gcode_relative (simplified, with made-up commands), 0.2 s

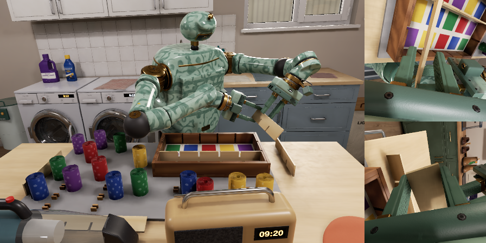R 466 -37 152, 54 74 -40, 23 33 91, 42. L 531 -54 177, -33 -49 -81, -48 -65 59, 26. Base. Camera 1014 -837 504, -73 58 -37, 63 77 -4

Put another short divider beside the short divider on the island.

T1 G91 G1 X0.0 Y0.0 Z0.0 A0.0 B0.0 C0.0 S33.7
T2 G91 G1 X-4.8 Y-8.1 Z-12.2
